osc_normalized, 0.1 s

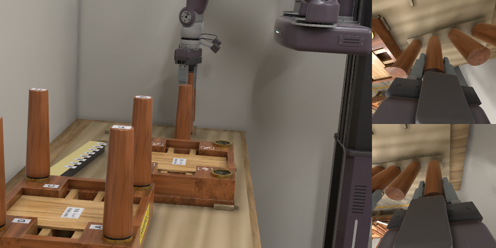R 425 -167 1057, 0 0 -100, 5 -100 0, 45. L 426 14 1058, 0 0 -100, -44 -90 0, 45. Base. Camera 344 2016 1391, 4 -97 -22, -100 -5 6

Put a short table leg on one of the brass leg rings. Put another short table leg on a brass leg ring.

[0.024, 0.016, 0.031, 0.000, -0.002, 0.195, 0.36, 0.021, 0.018, 0.051, -0.011, -0.055, 0.166, 0.36, 0.000, 0.000, 0.000]
